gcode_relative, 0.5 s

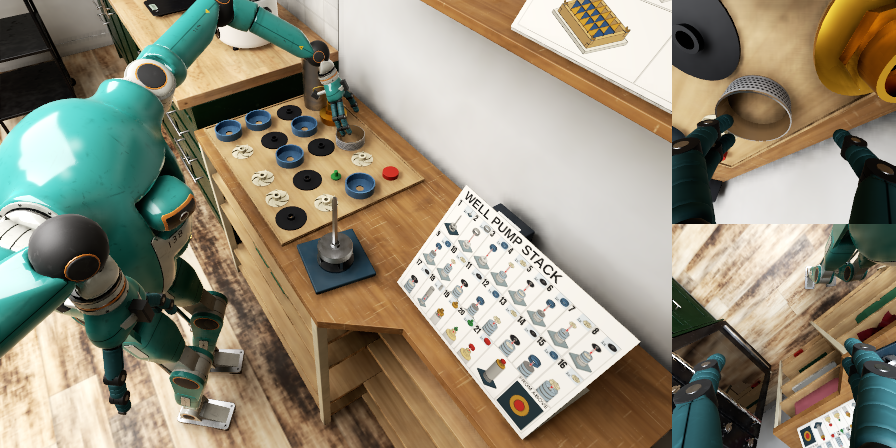R 254 -360 1135, 0 -1 -100, 0 100 -1, 126, tips 0 -75 146, 12 74 147, -12 74 147. L 477 591 870, 44 -8 -89, 19 98 0, 110, tips 0 64 146, 12 -63 147, -12 -63 147. Base. Camera 558 -613 1730, -7 66 -75, 99 10 -1

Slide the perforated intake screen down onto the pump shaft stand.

T2 G91 G1 X-3.2 Y-4.8 Z-30.5 A0.0 B0.0 C0.0 S110.0
